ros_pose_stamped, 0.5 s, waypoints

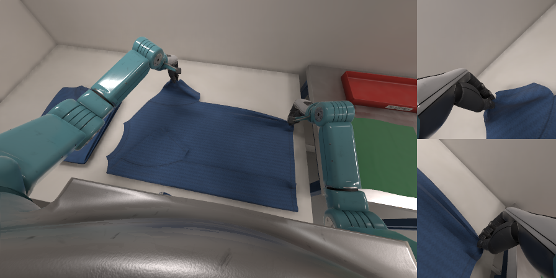R 541 -249 41, 2 0 -100, 100 0 2, 0, tips 16 36 125, 21 49 125, 5 48 126. L 645 253 78, 3 0 -100, -100 0 -3, 0, tips 14 -38 125, 22 -50 125, 3 -50 125. Base. Camera 123 11 584, 45 8 -89, 18 -98 0
right_pose: {position: {x: 0.5410, y: -0.2486, z: 0.0407}, orientation: {x: 0.706, y: 0.708, z: 0.007, w: 0.007}}
right_gripper: {position: 0.0000}
right_thumb: {thumb_x: 0.0157, thumb_y: 0.0360, thumb_z: 0.1248}
right_index: {index_x: 0.0213, index_y: 0.0492, index_z: 0.1251}
right_middle: {middle_x: 0.0049, middle_y: 0.0480, middle_z: 0.1257}
left_pose: {position: {x: 0.6451, y: 0.2525, z: 0.0776}, orientation: {x: -0.709, y: 0.705, z: -0.008, w: 0.011}}
left_gripper: {position: 0.0000}
left_thumb: {thumb_x: 0.0136, thumb_y: -0.0384, thumb_z: 0.1254}
left_index: {index_x: 0.0217, index_y: -0.0496, index_z: 0.1255}
left_middle: {middle_x: 0.0033, middle_y: -0.0496, middle_z: 0.1250}
base: {forward: 0.0000, left: 0.0000, turn_left: 0.000}

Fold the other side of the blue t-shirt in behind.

right_pose: {position: {x: 0.5271, y: -0.2491, z: 0.0582}, orientation: {x: 0.706, y: 0.708, z: 0.013, w: 0.016}}
right_thumb: {thumb_x: 0.0197, thumb_y: 0.0743, thumb_z: 0.1052}
right_index: {index_x: 0.0183, index_y: 0.0265, index_z: 0.1123}
right_middle: {middle_x: 0.0050, middle_y: 0.0346, middle_z: 0.1178}
left_pose: {position: {x: 0.6070, y: 0.2532, z: 0.1196}, orientation: {x: -0.707, y: 0.706, z: -0.015, w: 0.016}}
left_thumb: {thumb_x: 0.0205, thumb_y: -0.0792, thumb_z: 0.1037}
left_index: {index_x: 0.0173, index_y: -0.0229, index_z: 0.1108}
left_middle: {middle_x: 0.0052, middle_y: -0.0375, middle_z: 0.1177}
